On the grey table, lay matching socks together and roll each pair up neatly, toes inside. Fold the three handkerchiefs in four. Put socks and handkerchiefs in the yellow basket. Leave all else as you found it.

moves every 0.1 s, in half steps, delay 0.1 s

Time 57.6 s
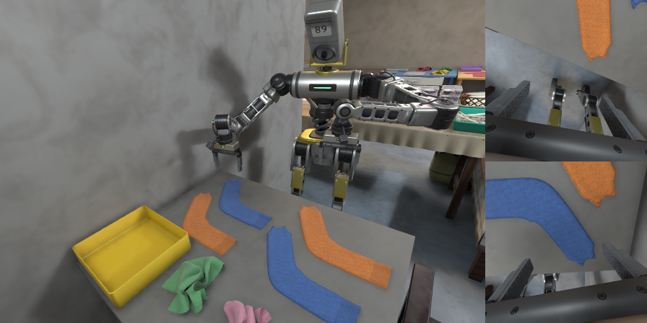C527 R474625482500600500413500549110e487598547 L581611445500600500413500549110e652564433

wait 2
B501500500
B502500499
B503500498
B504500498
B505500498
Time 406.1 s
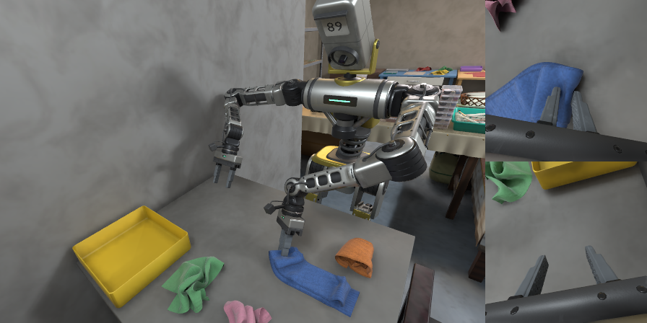C527 R469626449469586461422500563060e486560540 L520653383473588462481534592020e588568372

hold
L500500500500500500497
hold
L500502500500500500497
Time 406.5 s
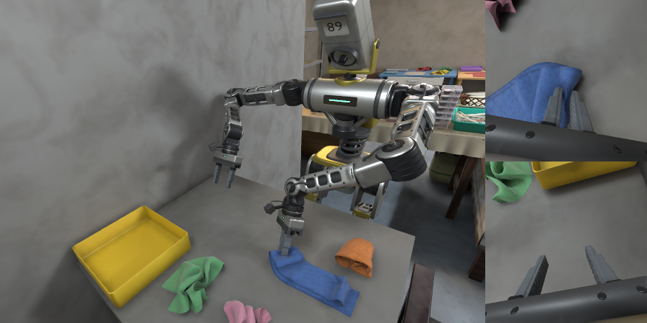C527 R469626449469586461422500563060e486560540 L520653383473588462481534592014e588568372

hold
L500500500500500500497
L500500500
L500500500500500500497
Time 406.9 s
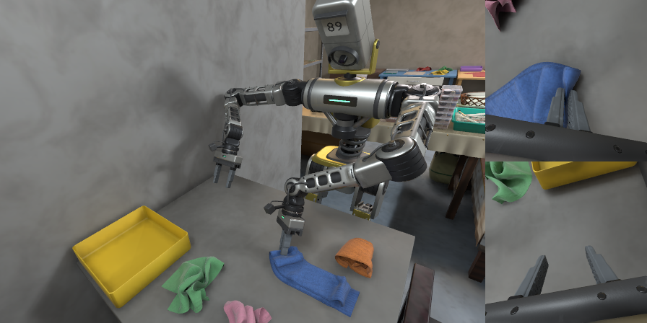C527 R469626449469586461422500563060e486560540 L520653383473588462481534592008e588568372

hold
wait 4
L500496500504498500500
L498492498510496503500
L501484494518496504500
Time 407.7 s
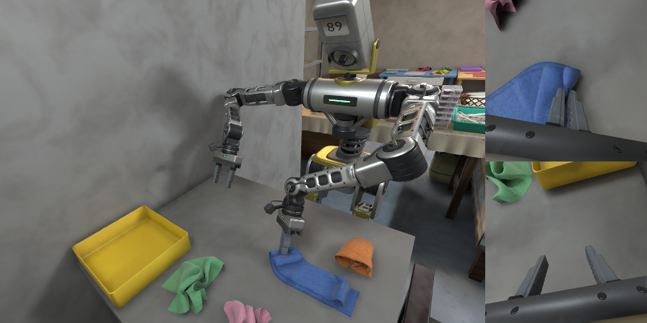C527 R469626449469586461422500563060e486560540 L520653383473589463480532593006e589568372

L501478492524494504500
L501476490527492507500
L503478488527490509500
L503480486527488509500
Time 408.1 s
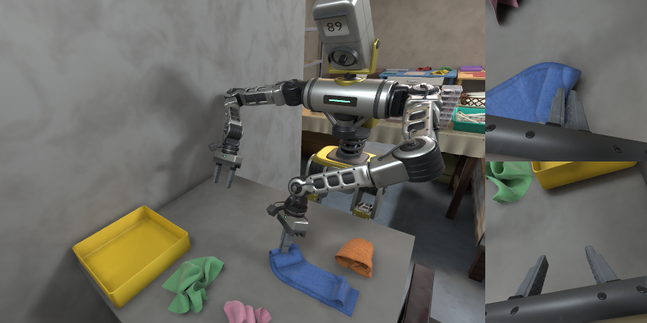C527 R469626449469586461422500563060e486560540 L520648381471593478475515596006e595566367

L504482484525486509500
L506486482523484508500
L508488481523484508500
L510488481523484510500e538496484
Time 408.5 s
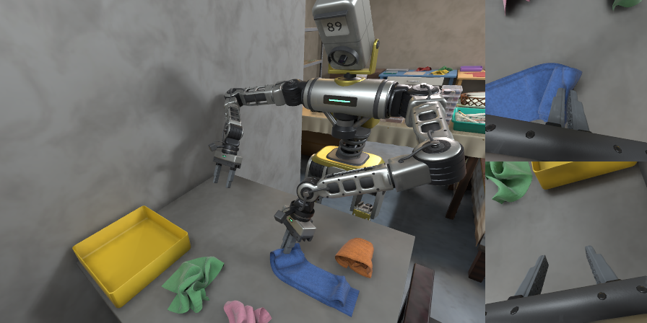C527 R469626449469586461422500563060e486560540 L521644378466594491464496593006e603566363

L510490479523484510500e538498486
L508494483518488506500
L505498488510492503500
L500498496504496502500
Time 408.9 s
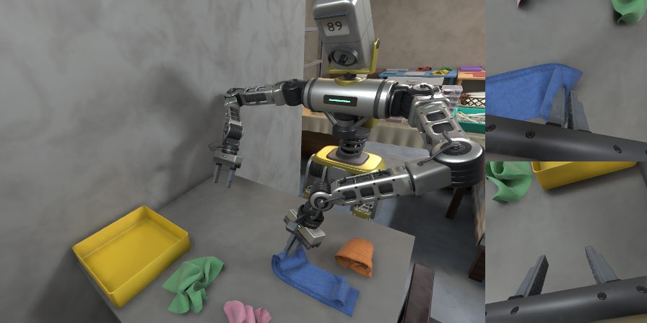C527 R469626449468586461422500563060e486560540 L523643374461592501456480587006e610566360

hold
L500500500
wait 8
L502498498504496502500
L507496495510494505500
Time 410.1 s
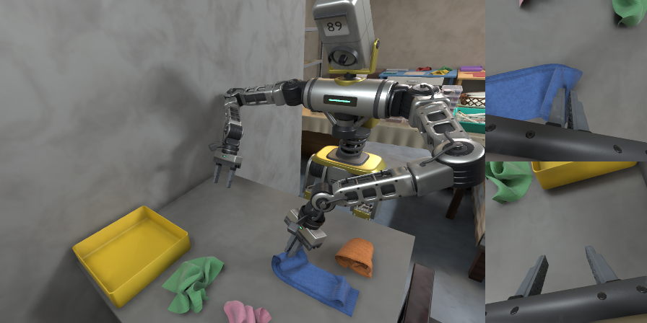C527 R469626449469586461422500563060e486560540 L523643374461592502455479587006e611566360

L511492487515490510500
L516488483521484512500
L518488482523482514500
L516488481523484514500
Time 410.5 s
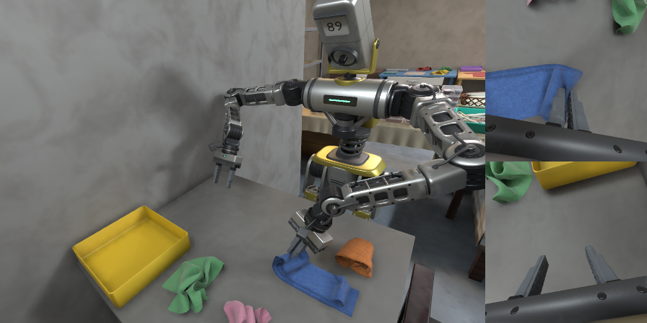C527 R469626449469586461422500563060e486560540 L525641372456589506451470582006e618567358

L512490485517488512500
L507494491511492507500
L504498498506496503500
hold
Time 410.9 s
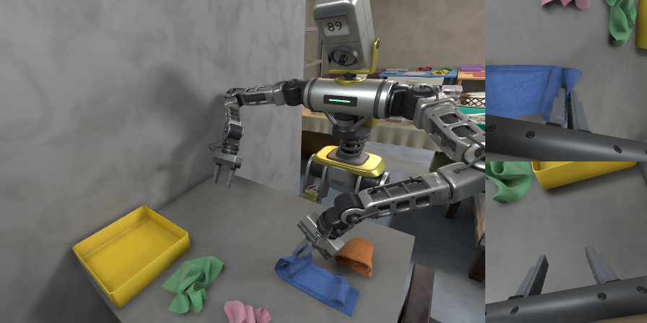C527 R469626449469586461422500563060e486560540 L528639368447584513447455571006e626569357

hold
hold
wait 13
L502500496502498502500
L507502493506496505500
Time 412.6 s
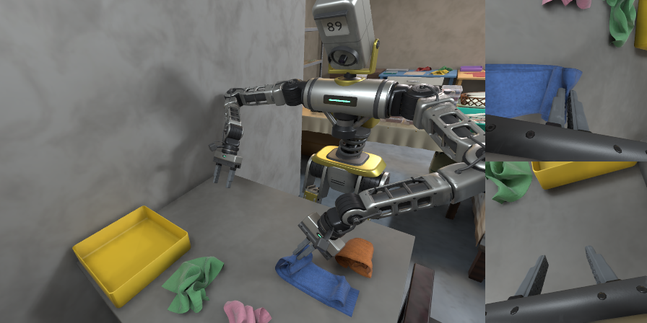C527 R469626449469586461422500563060e486560540 L528639368446583514446453570006e626569357

L516504485509492507500
L520506480511488509500
L522510482513486511500
L520512482513486511500
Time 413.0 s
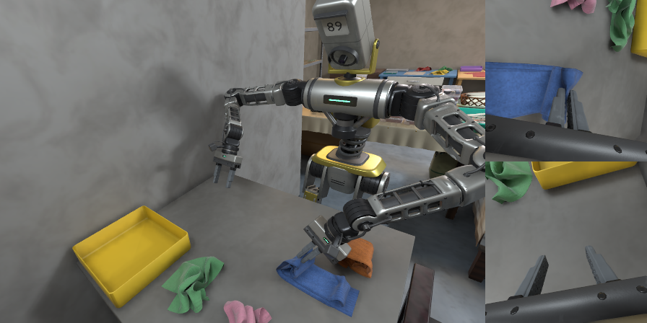C527 R469626449469586461422500563060e486560540 L531640366442580516445447564006e631571358

L520512482511486511507
L518514484509488509500
L515518487507490509500
L516520485507492507500
